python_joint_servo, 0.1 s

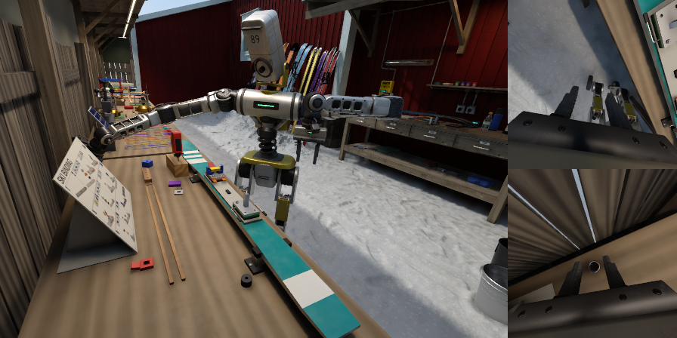R joints 55 63 -62 42 -122 49 45, 489 -710 69, 31 -48 -82, -84 -54 0, 39. L joints 106 64 -96 132 -79 92 -112, 322 222 234, 0 0 -100, 1 -100 0, 50. Torso joints 459. Base. Camera 1209 271 515, -90 -25 -36, -29 95 6
right.servo_j([0.951, 1.105, -1.081, 0.741, -2.126, 0.847, 0.790])
right.gripper.move(0.039)
left.servo_j([1.848, 1.112, -1.674, 2.297, -1.382, 1.600, -1.955])
left.gripper.move(0.050)
torso.move(0.459)
base.move(0.000, 0.000, 0.000)

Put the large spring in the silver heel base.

right.servo_j([0.949, 1.074, -1.082, 0.689, -2.123, 0.822, 0.771])
left.servo_j([1.847, 1.111, -1.675, 2.296, -1.382, 1.600, -1.956])
